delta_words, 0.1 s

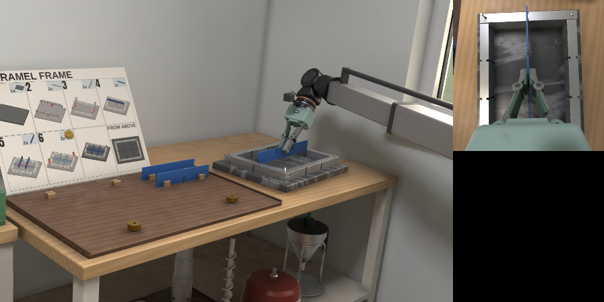R 213 449 1763, -37 80 -47, -78 1 63, 2. Base. Camera 521, 2 26 97, 100 -9 0

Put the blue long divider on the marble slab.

R right 2 down 6 tipaway 0 close 2 B500500500
